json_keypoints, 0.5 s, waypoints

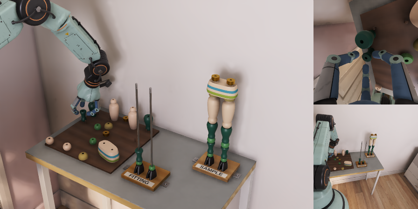R 550 86 800, -4 42 -91, -58 -75 -32, 37, tips 0 -27 146, 23 13 146, -23 13 146. Camera -302 -1070 1620, 65 58 -50, 66 -75 -1
{"arm": {"points": [555.1, 35.5, 908.4, 566.5, 107.6, 808.9, 533.6, 64.7, 790.5], "thumb": [0.0, -26.6, 146.4], "index": [22.9, 13.4, 146.2], "middle": [-22.9, 13.3, 146.5]}}

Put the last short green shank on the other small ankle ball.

{"arm": {"points": [555.2, 35.4, 898.1, 565.3, 105.2, 797.6, 535.8, 66.9, 781.1], "thumb": [0.0, -21.6, 146.4], "index": [19.9, 11.5, 146.2], "middle": [-18.9, 11.4, 146.5]}}
